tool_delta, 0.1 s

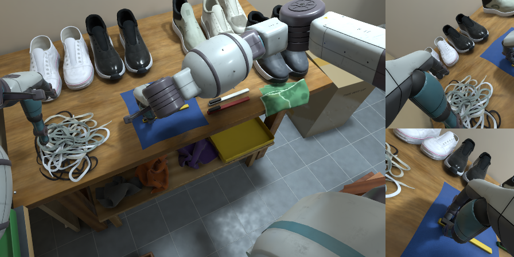R -138 709 528, -2 100 5, -43 -5 90, 11, tips 22 42 153, 30 73 154, 6 73 155. L -361 532 396, -1 100 -1, 20 -1 -98, 119, tips 22 14 152, 30 -130 154, 6 -130 154. Base. Camera 1495, 1 83 56, 100 -1 0

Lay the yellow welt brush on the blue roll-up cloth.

R500500500500500500511t500494500i500506500m500507500
